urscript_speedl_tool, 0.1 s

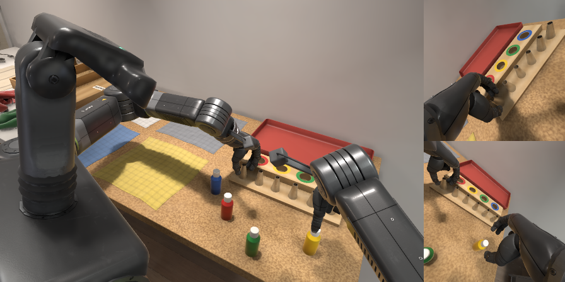R 237 462 414, 0 100 0, 54 0 84, 49, tips 15 15 125, 24 79 125, 6 79 125, -10 40 66, -21 39 60. L 108 534 651, 1 100 0, -80 0 -60, 28, tips 15 -25 124, 24 -68 125, 7 -69 125, -10 -40 66, -21 -39 60. Base. Camera 1380, 2 56 83, 100 -3 0

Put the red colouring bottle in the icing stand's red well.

speedl(in_tool([0.000, 0.000, 0.000, 0.00, 0.00, 0.00]), a=5) # right
rq_move(123) # right
set_thumb([0.000, 0.000, 0.000]) # right
set_index([0.000, 0.000, 0.000]) # right
set_middle([0.000, 0.000, 0.000]) # right
set_ring([0.000, 0.000, 0.000]) # right
set_little([0.000, 0.000, 0.000]) # right
speedl(in_tool([0.000, 0.000, -0.074, 0.00, 0.00, 0.00]), a=5) # left
rq_move(180) # left
set_thumb([0.000, 0.000, 0.000]) # left
set_index([0.000, 0.000, 0.000]) # left
set_middle([0.000, 0.000, 0.000]) # left
set_ring([0.000, 0.000, 0.000]) # left
set_little([0.000, 0.000, 0.000]) # left
set_base([0.000, 0.000, 0.00])
